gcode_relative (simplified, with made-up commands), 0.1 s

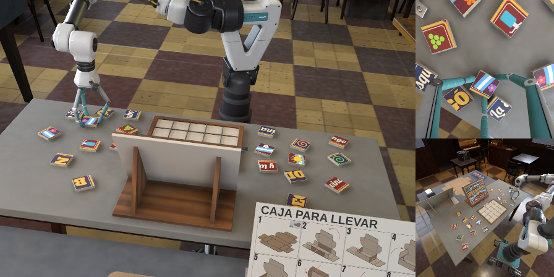R 205 -633 11, 0 0 -100, -27 -96 0, 55, tips 0 -31 198, 31 17 199, -32 17 199. Base. Camera 1759 -685 936, -80 26 -54, 27 96 6

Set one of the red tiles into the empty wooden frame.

G91 G1 X0.0 Y0.2 Z3.9 A0.0 B0.0 C0.0 S40.4
